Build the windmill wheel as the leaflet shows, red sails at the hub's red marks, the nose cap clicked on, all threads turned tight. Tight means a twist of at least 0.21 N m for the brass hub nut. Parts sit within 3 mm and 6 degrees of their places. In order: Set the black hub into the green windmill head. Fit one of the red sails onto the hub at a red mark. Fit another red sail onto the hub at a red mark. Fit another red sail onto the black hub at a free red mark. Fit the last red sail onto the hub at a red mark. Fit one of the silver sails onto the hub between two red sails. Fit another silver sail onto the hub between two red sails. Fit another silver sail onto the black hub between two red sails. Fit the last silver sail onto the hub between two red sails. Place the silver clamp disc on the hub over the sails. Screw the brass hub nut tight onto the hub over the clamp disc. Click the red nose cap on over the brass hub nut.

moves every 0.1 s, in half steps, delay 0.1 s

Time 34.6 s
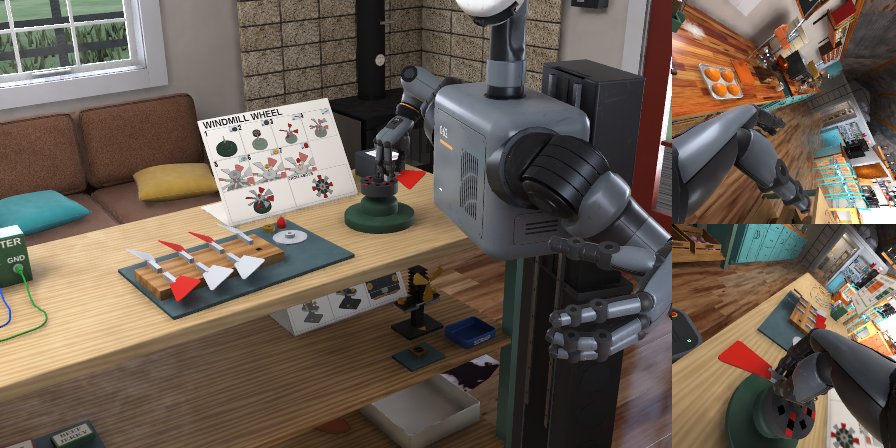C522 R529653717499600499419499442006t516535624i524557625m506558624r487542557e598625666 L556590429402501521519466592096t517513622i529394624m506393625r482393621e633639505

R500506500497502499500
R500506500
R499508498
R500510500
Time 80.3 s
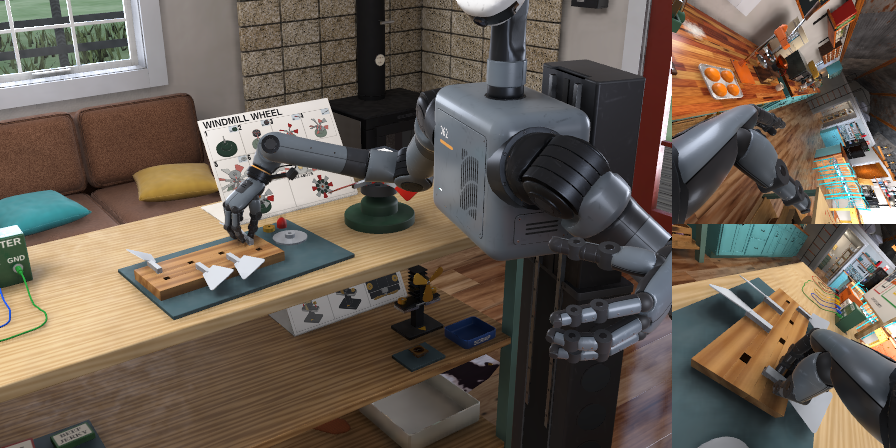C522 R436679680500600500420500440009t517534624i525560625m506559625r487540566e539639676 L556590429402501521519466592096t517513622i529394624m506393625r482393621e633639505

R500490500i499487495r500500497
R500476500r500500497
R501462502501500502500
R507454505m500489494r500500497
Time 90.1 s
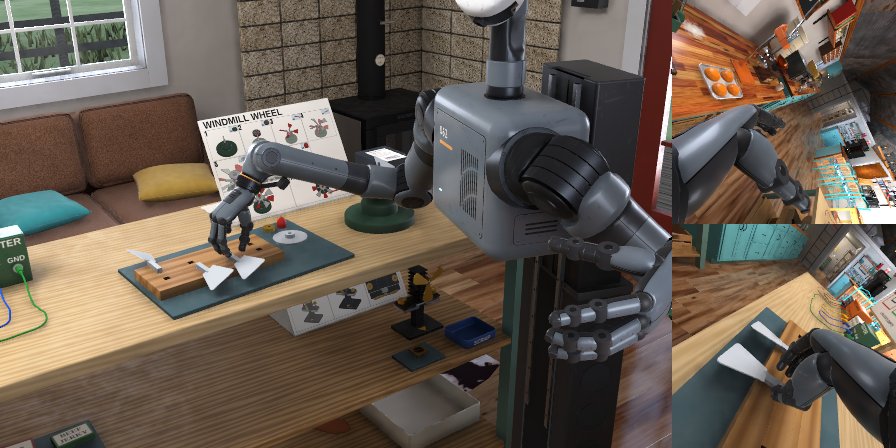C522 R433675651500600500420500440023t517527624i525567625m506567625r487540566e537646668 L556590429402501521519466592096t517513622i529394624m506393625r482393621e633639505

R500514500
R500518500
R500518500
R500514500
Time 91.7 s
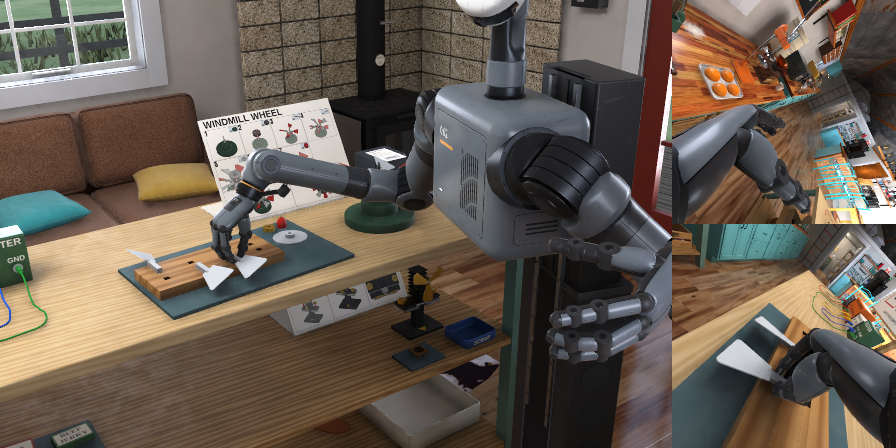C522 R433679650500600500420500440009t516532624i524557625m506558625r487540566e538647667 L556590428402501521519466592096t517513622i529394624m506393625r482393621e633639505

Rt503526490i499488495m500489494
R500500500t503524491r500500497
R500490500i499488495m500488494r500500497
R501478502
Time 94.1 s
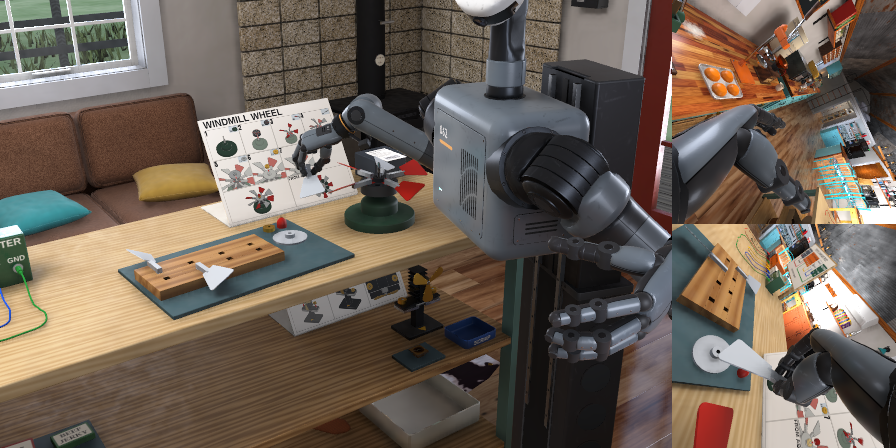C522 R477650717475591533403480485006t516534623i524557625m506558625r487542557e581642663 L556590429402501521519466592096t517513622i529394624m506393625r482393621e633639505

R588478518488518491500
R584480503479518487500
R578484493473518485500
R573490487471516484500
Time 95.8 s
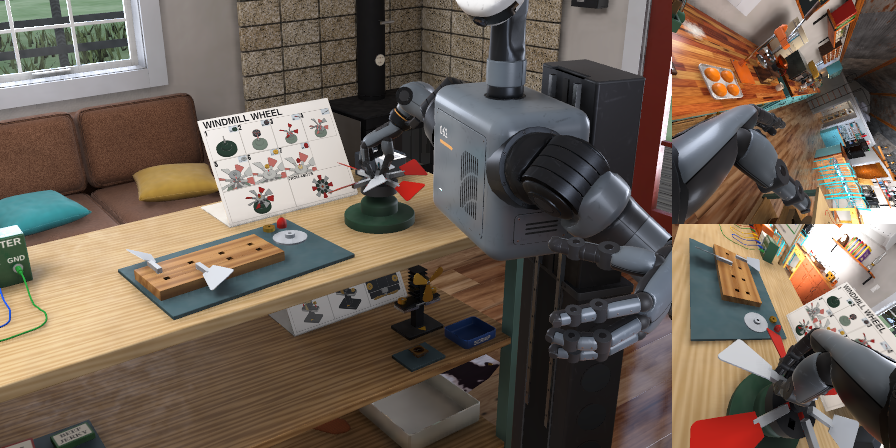C522 R518654715500600499401500515006t516534623i524557625m506558625r487542557e600635653 L556590429402501521519466592096t517513622i529394624m506393625r482393621e633639505

R497504502496504500500
R498506501
R500506500
R500506500
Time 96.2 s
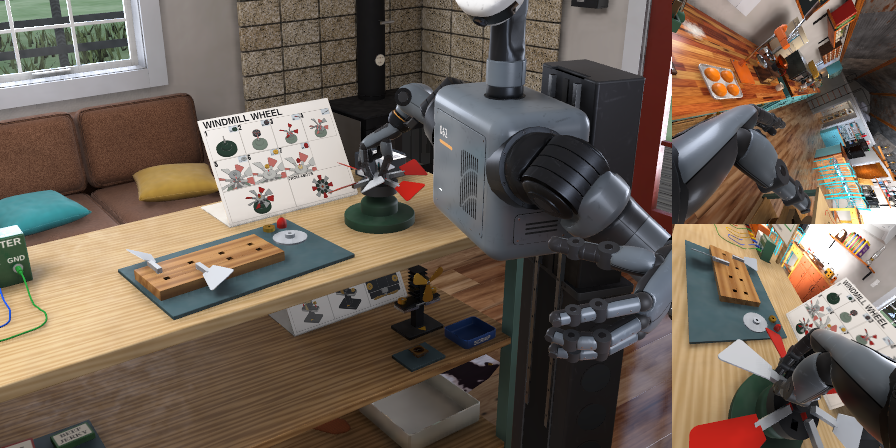C522 R517655715500600496402500518006t516534623i524557625m506558625r487542557e599635653 L556590429402501521519466592096t517513622i529394623m506393625r482393621e633639505

R500510500
R500514500
R500518500
R500518500
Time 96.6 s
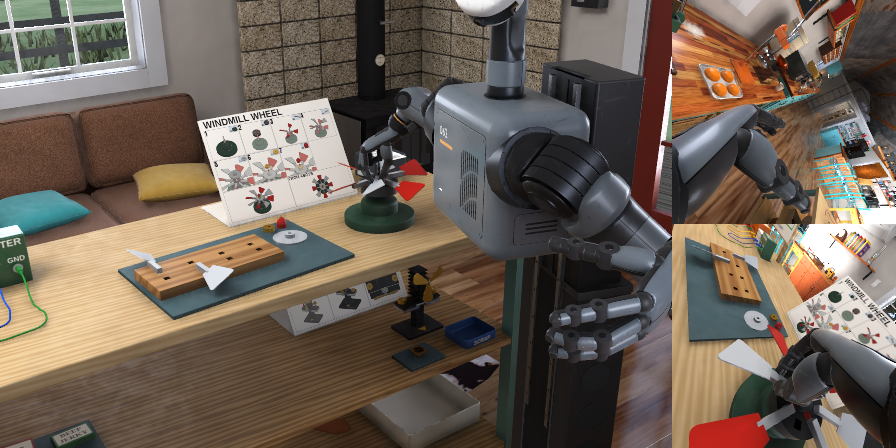C522 R518657715500600496402500517006t516534623i524557625m506558625r487542557e599636653 L556590429402501521519466592096t517513622i529394624m506393625r482393621e633639505

R500516500
R500510500
R500504500
hold
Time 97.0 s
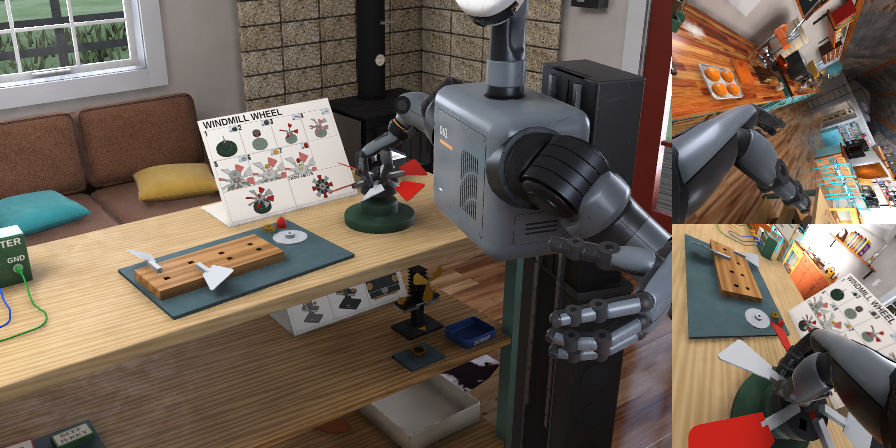C522 R517660715500600497402500518006t516534623i524557625m506557624r487542557e599637651 L556590429402501521519466592096t517513622i529394624m506393625r482393621e633639505

hold
Rt502512496i499493498m500495498
Rt499500500i500499500m500499500
Rt500499500i500501500m500501500
Rt500499500i500502500m500502500
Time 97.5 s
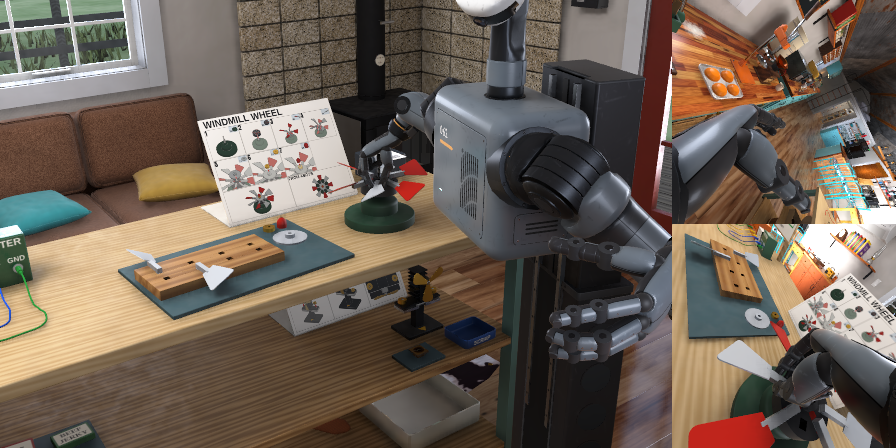C522 R517660715500600497402500518009t516533624i524558625m506558624r487542557e599637651 L556590429402501521519466592096t517513622i529394624m506393625r482393621e633639505

Rt500499500i500502500m500503500
Rt500498499i500503499m500504500
Rt500496500i501505500m500506501r500499504
Rt500497500m500507501r500498506
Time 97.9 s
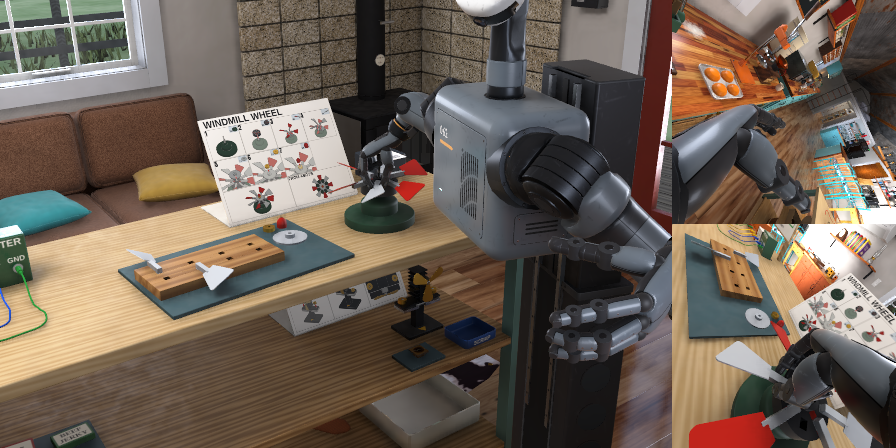C522 R518660715500600496402500518013t516531623i525560625m506560624r487542557e599637651 L556590429402501521519466592096t517513622i529394624m506393625r482393621e633639505

Rt500499500i500503500r500498507
Rm500506501r500499506
R498494501
R498478501
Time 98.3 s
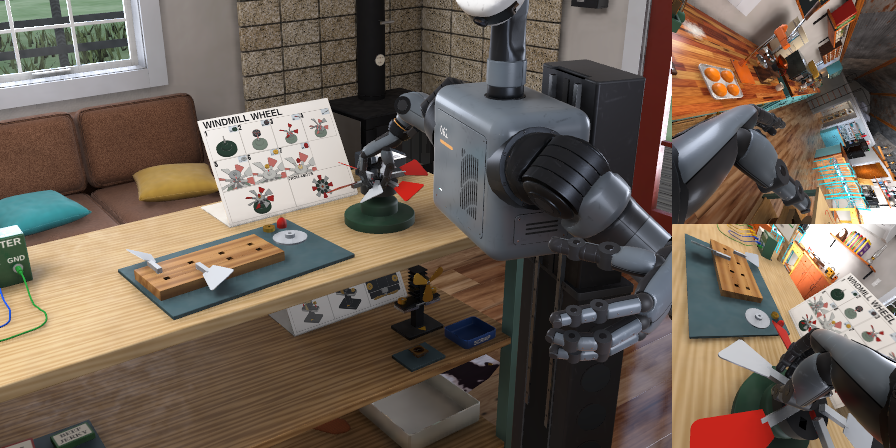C522 R518660715500600496402500518019t516529623i525564625m506565624r487540565e599637651 L556590429402501521519466592096t517513622i529394623m506393625r482393621e633639505

R489460501503500501500t500498500i500503500m500503500r500500501e493496516
R472448504508498502500m500501500
R449454508517494506500i500502500m500499500
R431470511525492509500
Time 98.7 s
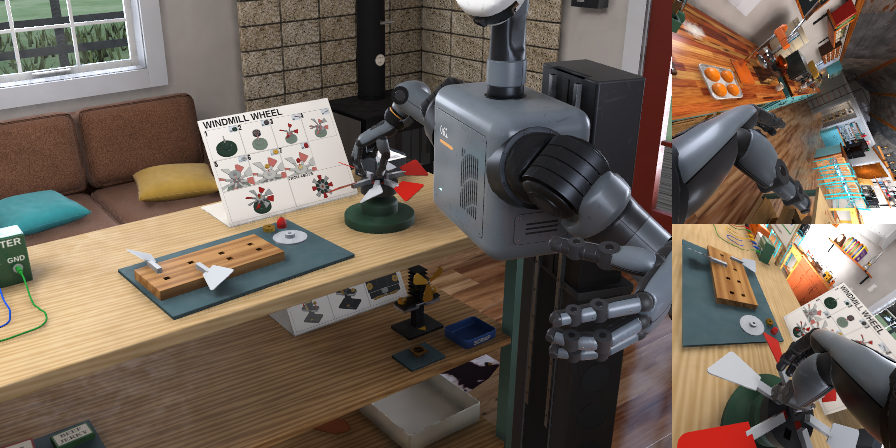C522 R513651716498600501401498516023t516528623i525566625m506568625r487540566e598636655 L556590429402501521519466592096t517513622i529394624m506393625r482393621e633639505

R422488512530488513500
R423500511532486516500
R424508508532486516500
R420512504530484517500
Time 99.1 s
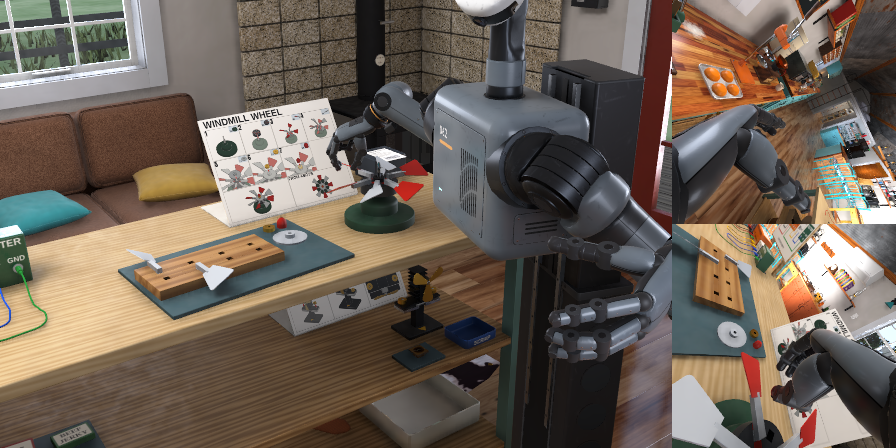C522 R497649719488597522401486506023t516527623i525567625m506567625r487540566e591639658 L556590429402501521519466592096t517513622i529394624m506393625r482393621e633639505

R411516492524482514500
R403518478512482509500
R402520463504480507500
R407522449500480504500
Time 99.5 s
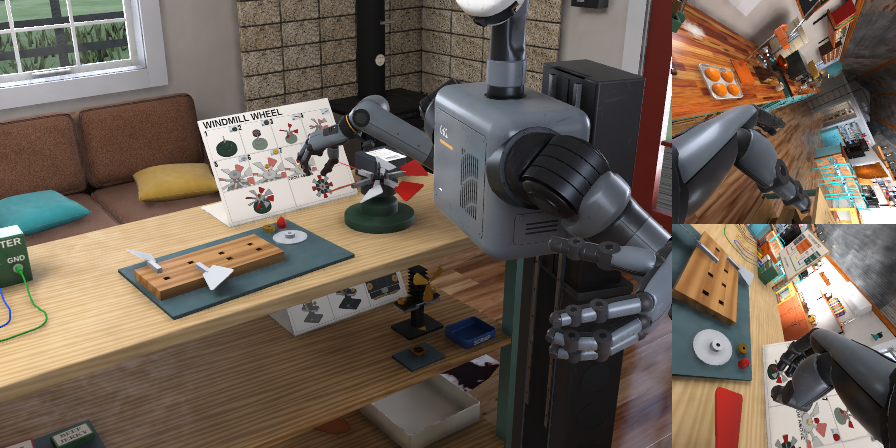C522 R479651718477592533403478492023t516527623i525567625m506567625r487540566e583643660 L556590429402501521519466592096t517513622i529394624m506393625r482393621e633639505

R417520437499480503500
R423518428499480503500
R428518424499480503500e458518498
R432518419497480504500
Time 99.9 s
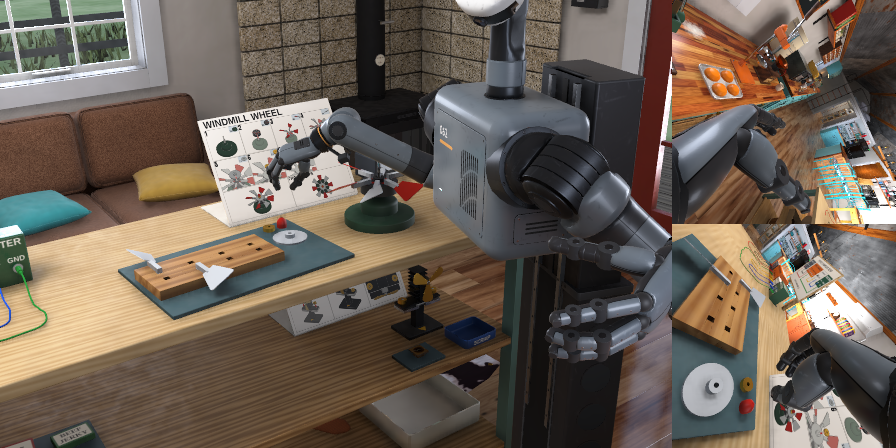C522 R458656703470591528406476476023t516527623i525567625m506567625r487540566e573646663 L556590429402501521519466592096t517513622i529394624m506393625r482393621e633639505

R436520414497480502500
R441520411498478501500
R445518409498478501500
R448518410497480502500
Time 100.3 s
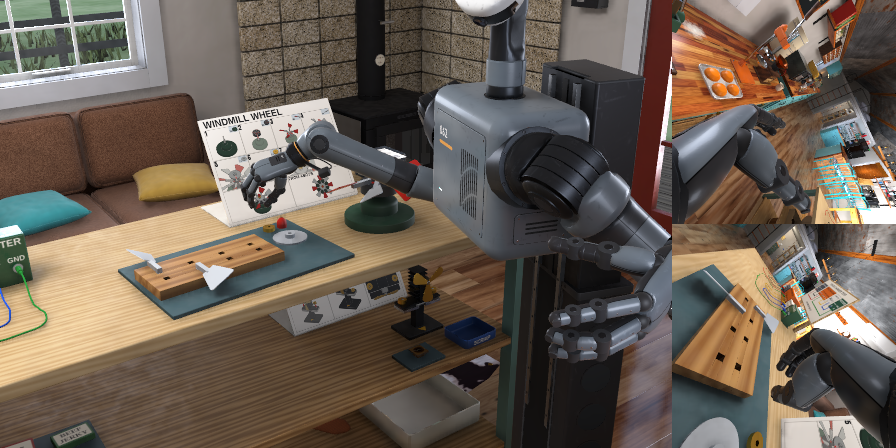C522 R444661684465591522411475462023t516527623i525567625m506567625r487540566e564649663 L556590429402501521519466592096t517513622i529394624m506393625r482393621e633639505

R446518411495480498500
R444516412491480489500e435506502
R446516416488482479500e419500506
R451514424489484472500e412490510
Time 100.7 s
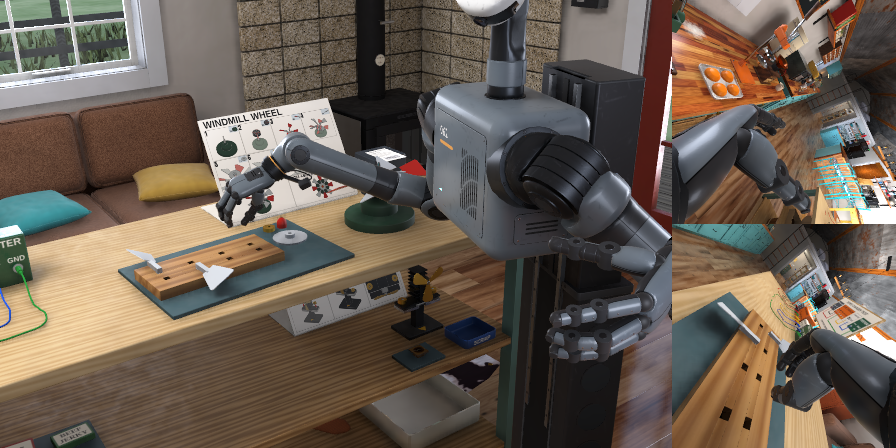C522 R432664664467594512416477450023t516527623i525567625m506567625r487540566e553651662 L556590429402501521519466592096t517513622i529394624m506393625r482393621e633639505

R454514430489484467500e407484510
R455514431490486466500e402482502
R457518435492488470500
R459524436494492476500
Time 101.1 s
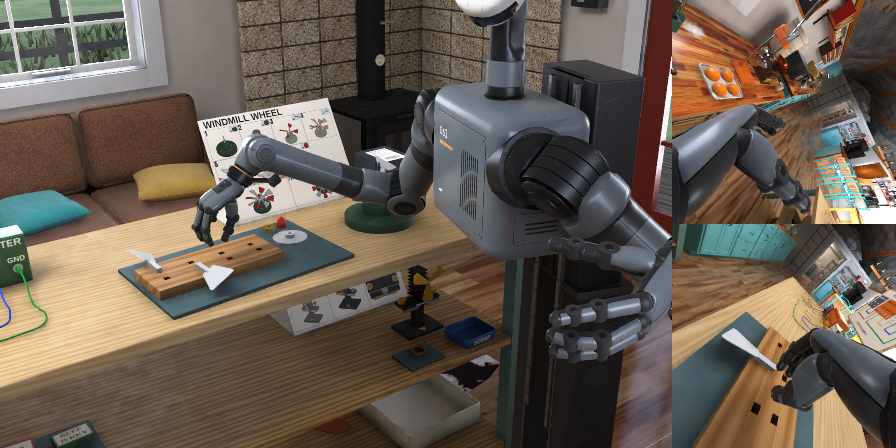C522 R422668648490599503419494442023t516527623i525567625m506567625r487540566e533649664 L556590429402501521519466592096t517513622i529394623m506393625r482393621e633639505

R469526449496496484500
R482526471499498494500
R493520488
R500510496
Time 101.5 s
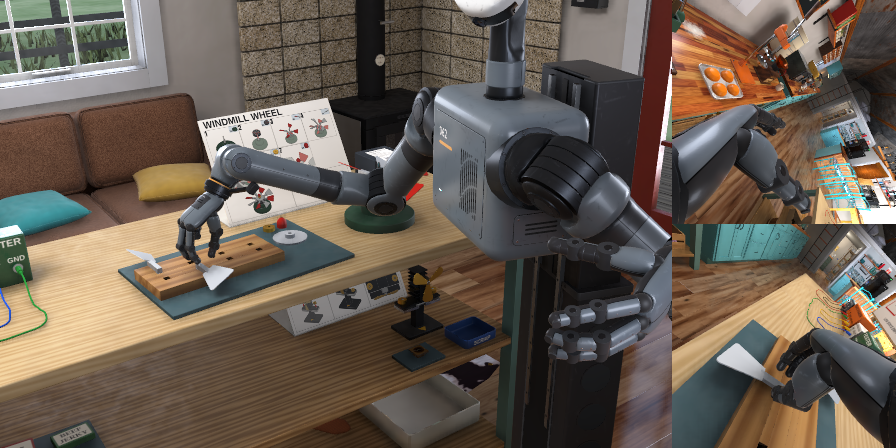C522 R417674639500600500420501440023t516527623i525567625m506567625r487540566e521647660 L556590428402501521519466592096t517513622i529394623m506393625r482393621e633639505

R500504500
hold
hold
hold
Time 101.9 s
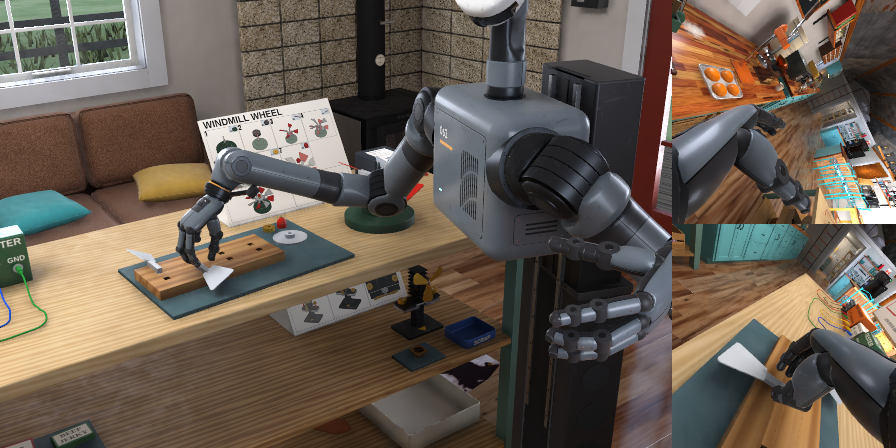C522 R417675638500600500420500440023t516527623i525567625m506567625r487540566e521647660 L556590429402501521519466592096t517513622i529394623m506393625r482393621e633639505

hold
R500506500
R500514500
R500518500499500498500
R500516500
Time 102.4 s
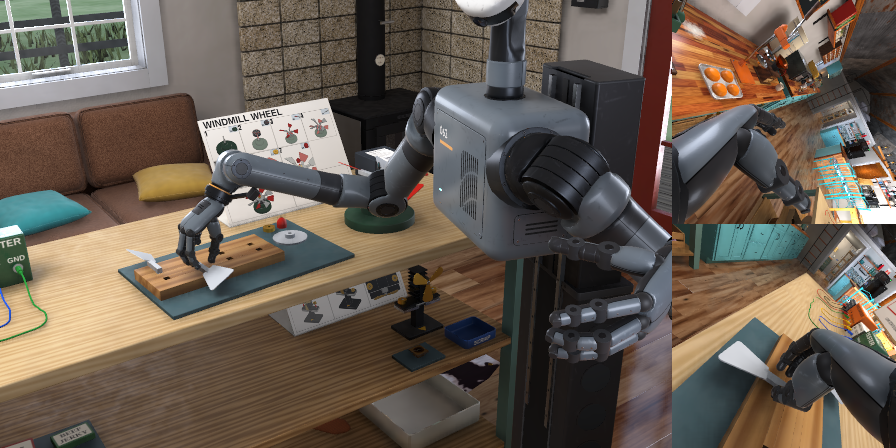C522 R417677638500600500420500440023t516527623i525567625m506567625r487540566e521647660 L556590429402501521519466592096t517513622i529394624m506393625r482393621e633639505

R500514500
R500512500
R500508500
hold
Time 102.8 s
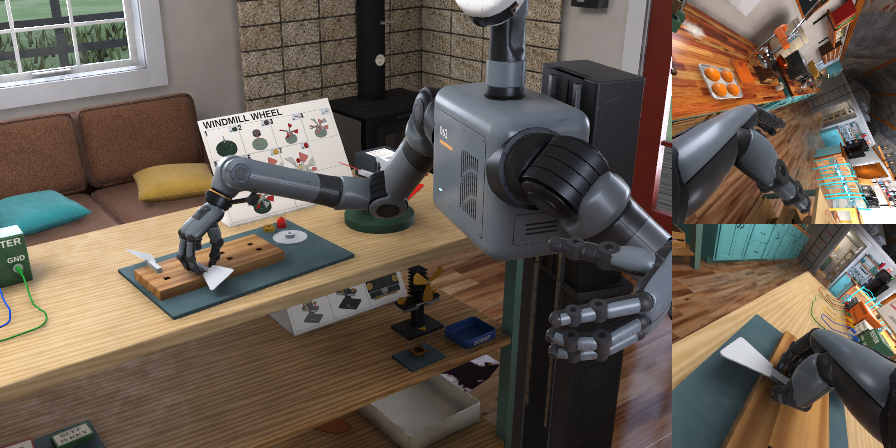C522 R417679638500600500420500440023t516527623i525567625m506567625r487540566e522648659 L556590429402501521519466592096t517513622i529394624m506393625r482393621e633639505

Rt500502500i500498500m500497500
Rt500504500i500495500m500495500
Rm500495500
Rt501505500i500495500m500495500
Rt501505500i500495500m500495500
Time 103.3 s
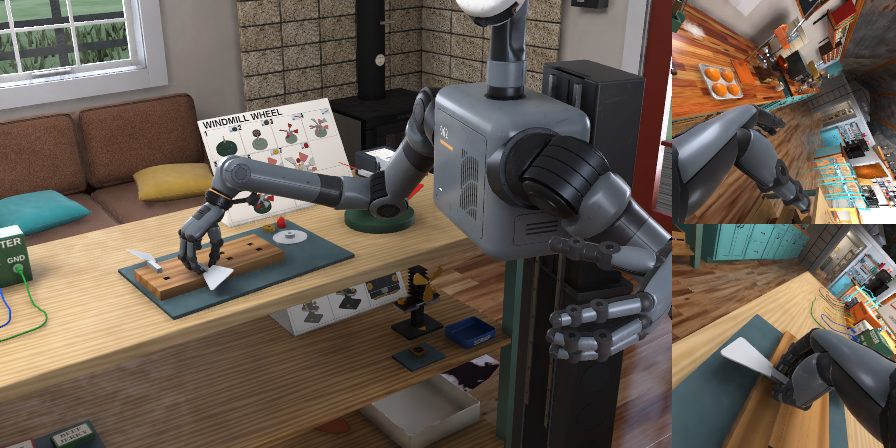C522 R417679639500600500420500440018t516529624i525563625m506563625r487540566e522648659 L556590429402501521519466592096t517513622i529394624m506393625r482393621e633639505

Rt501505500i500495500m500495500
Rt500505500i499495500m500500499
Rt500506500i499494500
Rt501506498i500497499m500496498
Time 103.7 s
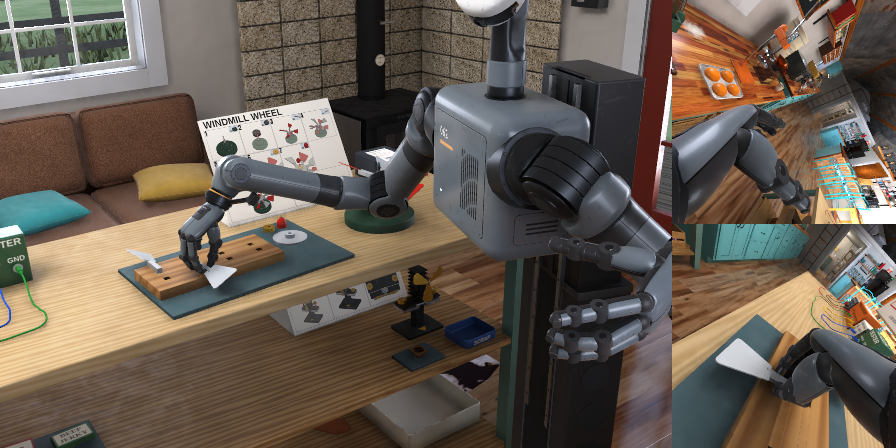C522 R417679638500600500420500440010t517532624i524558625m506559625r487540566e522648659 L556590429402501521519466592096t517513622i529394623m506393625r482393621e633639505

Rt502514495i500494497m500491498r500501498
Rt503522491i499489495m500488496r500500497
Rt503524491i499488495m500488495
R500500500r500500497
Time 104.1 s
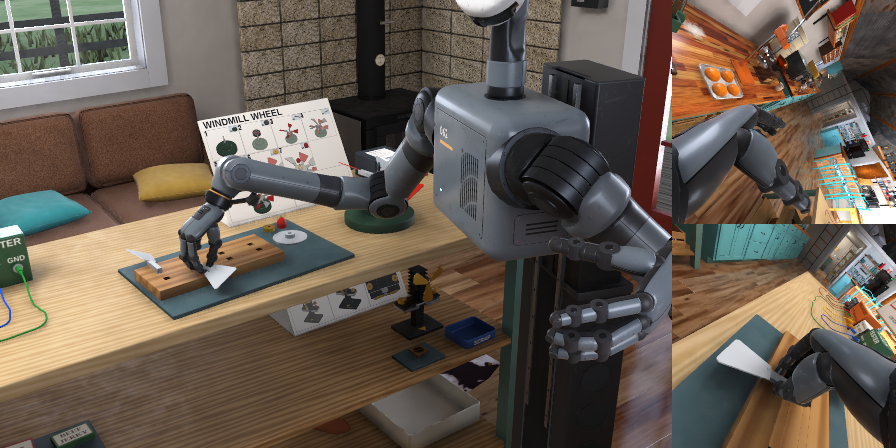C522 R417679638500600500420500440007t517534623i524557625m506558625r487540565e522648659 L556590429402501521519466592096t517513622i529394624m506393625r482393621e633639505

R501490502r500500497
R501476502
R504464503r500500497
R509456509501502502500
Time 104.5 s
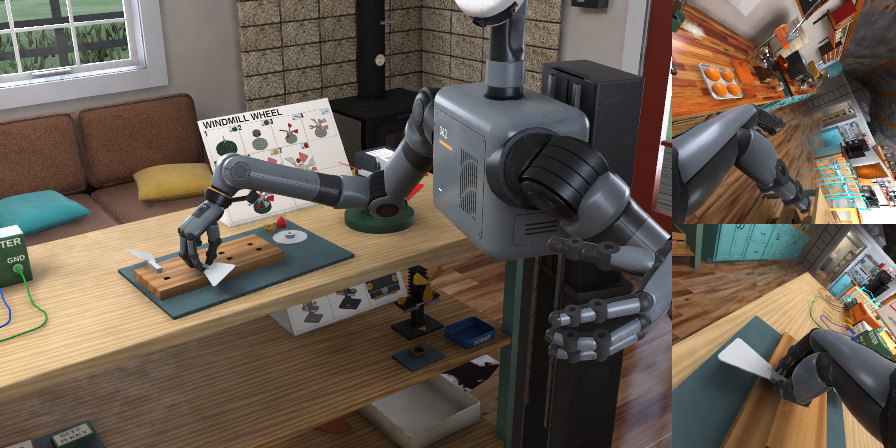C522 R417677638500600500420500439007t517534623i524557625m506558624r487540561e521647659 L556590429402501521519466592096t517513622i529394623m506393625r482393621e633639505

R527456528501510502500
R546462545499518503500r500501498
R553470553500526504500
R550476552500534504500
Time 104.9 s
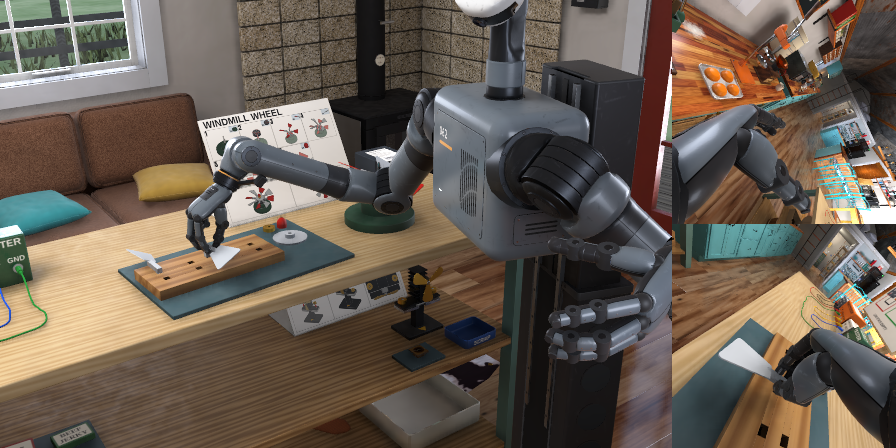C522 R422668644499600500416499445006t517534623i524557625m506558624r487541559e527647663 L556590429402501521519466592096t517513622i529394624m506393625r482393621e633639505

R545482548500536504500r500501499
R543486545500536504500
R543486545500536504500
R543486545502536503500
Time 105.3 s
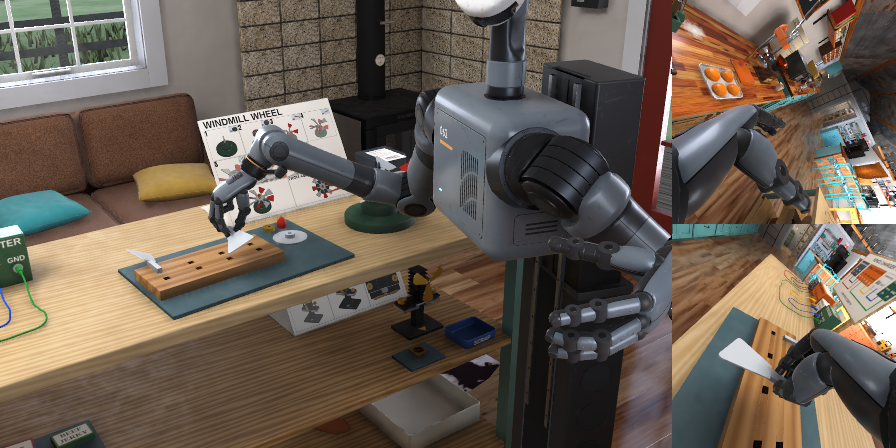C522 R432664655495600501405495469006t517534623i524557625m506557624r487542557e541650664 L556590429402501521519466592096t517513622i529394624m506393625r482393621e633639505

R543488545501536502500e543514483
R543488545499536503500
R544486546498538501500
R544486546499538498500
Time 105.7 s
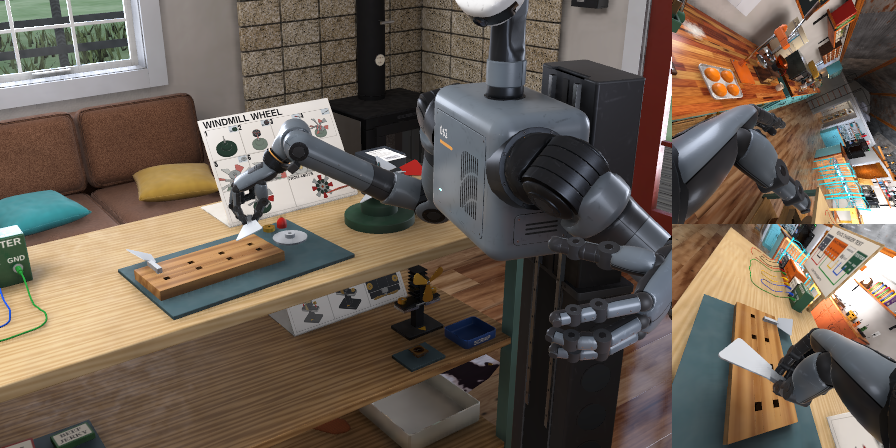C522 R442661665492600503400492496006t517534623i524557625m506557624r487542557e551653660 L556590429402501521519466592096t517513622i529394624m506393625r482393621e633639505

R541486546500536500500
R541486546500536500500
R543488545499536498500
R543488545497536499500
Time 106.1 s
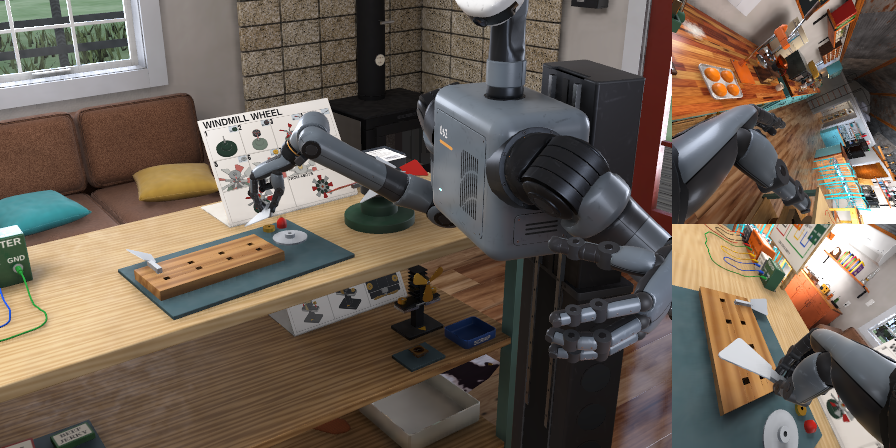C522 R452658675493600504403492524006t517534623i524557625m506557624r487542557e557654658 L556590429402501521519466592096t517513622i529394624m506393625r482393621e633639505

R543486545498536501500
R543486545500536500500
R542486547500536500500
R541488546500536500500
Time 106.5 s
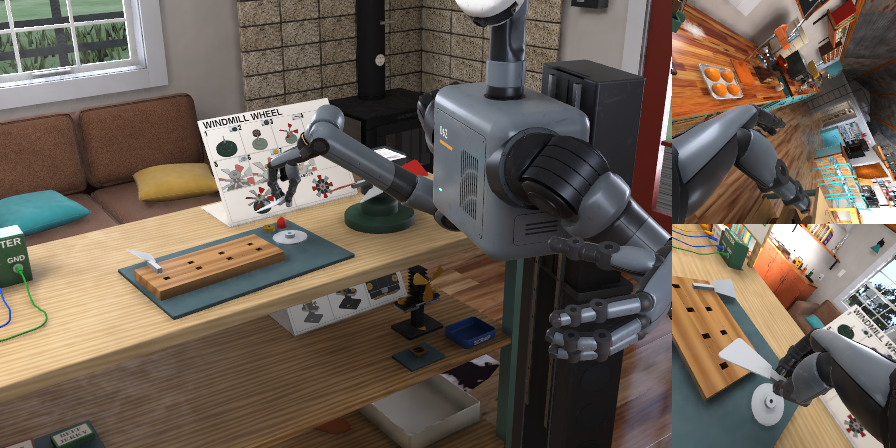C522 R461655685493600504414492550006t517534623i524557625m506557624r487542557e561655655 L556590429402501521519466592096t517513622i529394624m506393625r482393621e633639505

R543486545500538500500
R543486545498538501500
R543486545498536501500
R542486547500536500500
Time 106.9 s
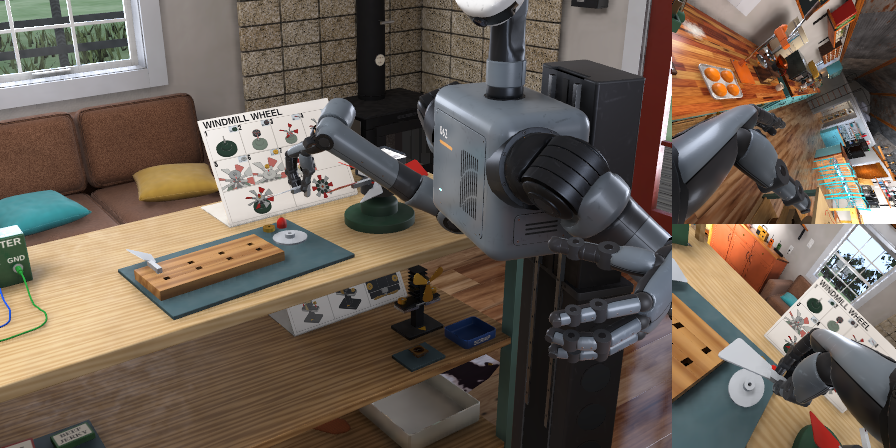C522 R471652695494600505431492572006t517534623i524557625m506557624r487542557e563656652 L556590429402501521519466592096t517513622i529394624m506393625r482393621e633639505

R542486547500536500500
R543488545500536500500
R543488545497536499500
R541486546497536499500
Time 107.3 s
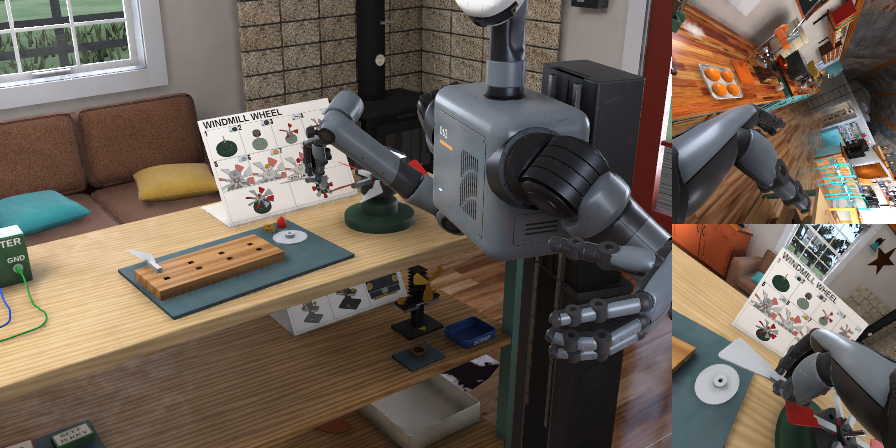C522 R480650705495600506453492588006t517534623i524557625m506557624r487542557e562656652 L556590429402501521519466592096t517513622i529394623m506393625r482393621e633639505

R541486546497536499500
R541486546496538497500e487492518
R541486546496538497500e488490523
R544490546496536497500m500488494r500501499
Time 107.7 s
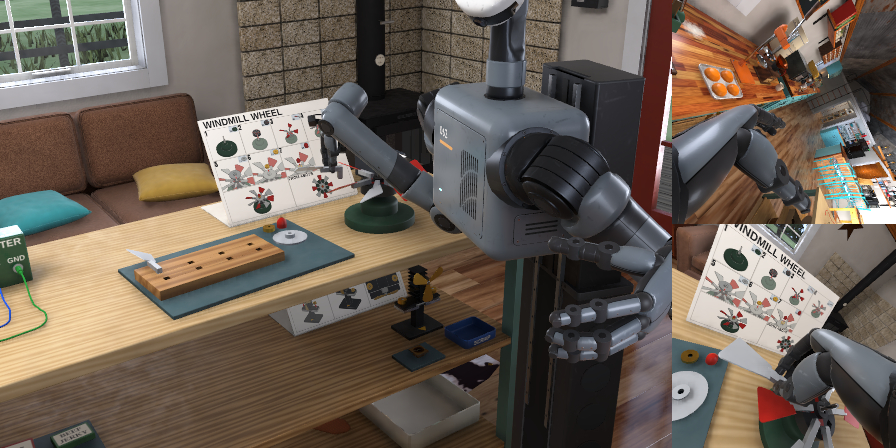C522 R490647715496600504479495598006t517534623i524557625m506557624r487542557e559655655 L556590429402501521519466592096t517513622i529394624m506393625r482393621e633639505

R546496550494536497500
R547500552494534497500
R543518549496528497500
R539534540499520498500
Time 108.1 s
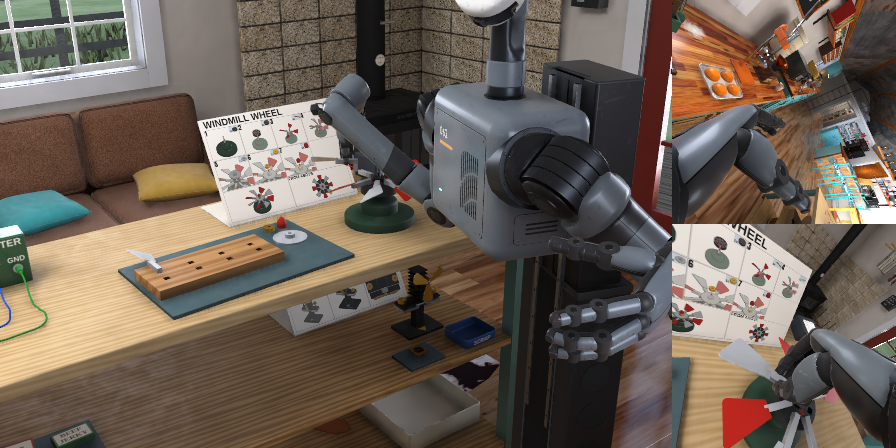C522 R500646725499600500506500600006t517534623i524557625m506557624r486543556e556653659 L556590429402501521519466592096t517513622i529394624m506393625r482393621e633639505

R525534525499510498500
R510528510500504500500
R501518502
R499508498
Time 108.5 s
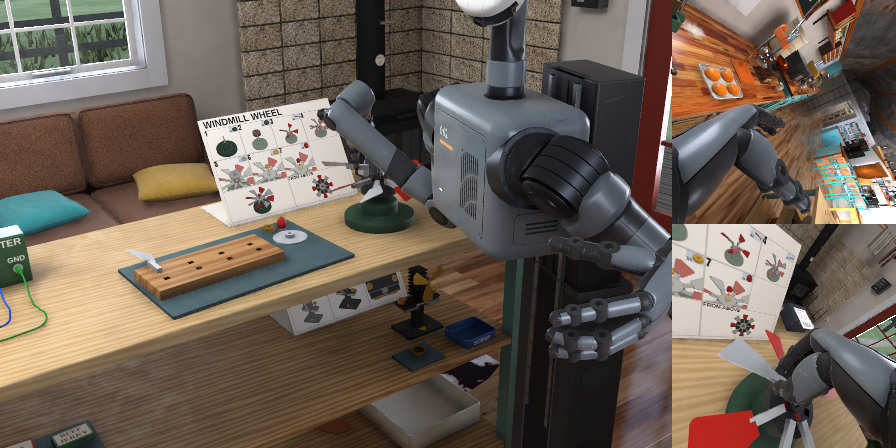C522 R505652731499600499516501599006t517534623i524557625m506557624r486543556e558654657 L556590429402501521519467592096t517513622i529394623m506393625r482393621e633639505

hold
R500500500
hold
hold
R498500501502502499500
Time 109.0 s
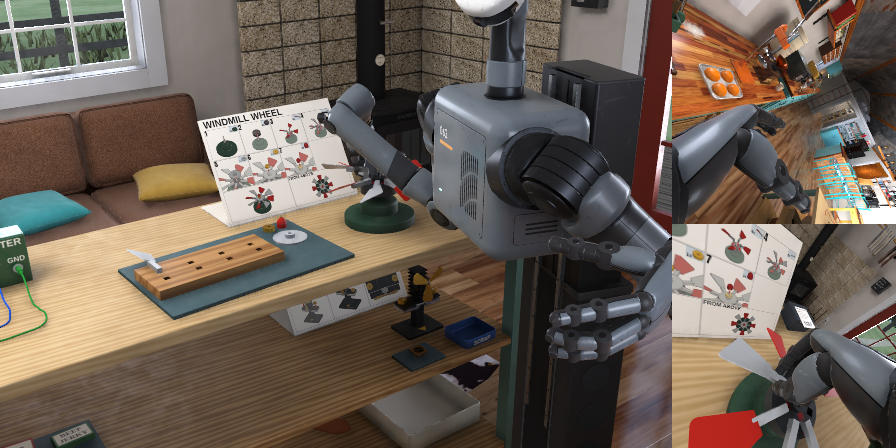C522 R505654731499600499516501599006t517534623i524557625m506557624r486543556e558654657 L556590429402501521519466592096t517513622i529394624m506393625r482393621e633639505

R499502503
R501504502502502499500
R500506500
R500506500
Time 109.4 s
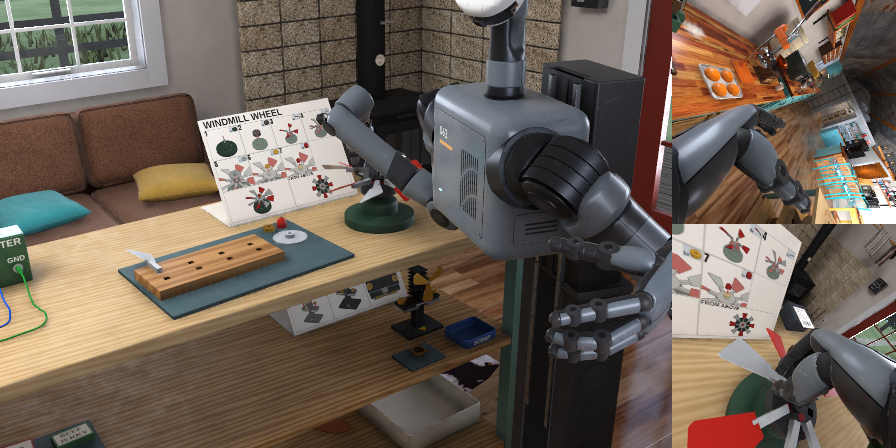C522 R505654732500600500517500599006t517534623i524557625m506557624r486543556e558655657 L556590429402501521519466592096t517513622i529394624m506393625r482393621e633639505

R500506500
R500510500
R500514500500498500500
R499518498e513500495
